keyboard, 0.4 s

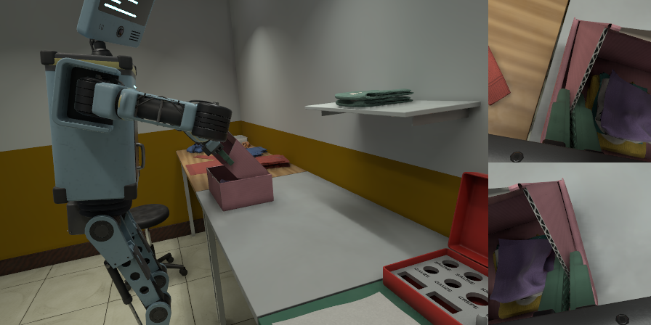R -81 272 1158, 57 80 18, 24 4 -97, 4. L -156 270 1408, 58 80 18, 34 -3 -94, 3. Base. Camera 466, -2 24 97, 100 10 0

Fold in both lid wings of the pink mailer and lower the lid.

R> a6 f16 s2 i1 l6 L> a6 f15 s1 i2 l6
